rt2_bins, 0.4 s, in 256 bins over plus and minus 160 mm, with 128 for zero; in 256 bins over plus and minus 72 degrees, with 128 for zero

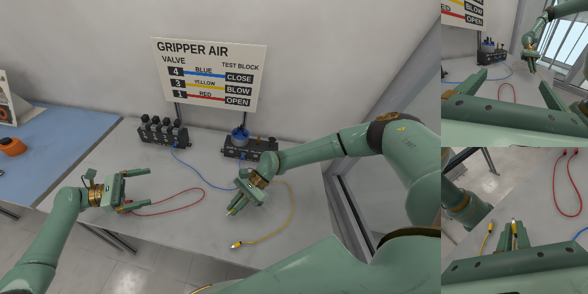R 326 -163 72, -20 74 -64, 97 25 -1, 12. L 472 83 149, -9 -99 -7, -100 9 0, 110. Base. Camera 99 -30 654, 64 -25 -72, -37 -93 0

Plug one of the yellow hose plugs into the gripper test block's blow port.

0 143 113 132 128 128 98 254 128 128 128 128 128 128 0 128 128 128
